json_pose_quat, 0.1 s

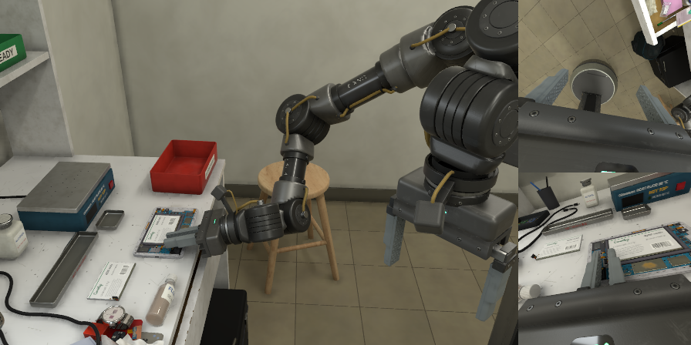R 561 -577 24, 69 -68 -25, -70 -71 -2, 12. L 528 -6 275, 0 0 -100, 0 -100 0, 110. Camera 960 191 656, -56 -67 -49, -76 65 -1
{"right": {"position": [0.561, -0.577, 0.024], "rotation": [0.226, 0.731, -0.305, 0.568], "gripper": 0.012}, "left": {"position": [0.528, -0.006, 0.275], "rotation": [0.000, -1.000, 0.000, 0.000], "gripper": 0.110}}

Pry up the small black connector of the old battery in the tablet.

{"right": {"position": [0.562, -0.579, 0.020], "rotation": [0.229, 0.727, -0.306, 0.571]}, "left": {"position": [0.527, -0.006, 0.275]}}
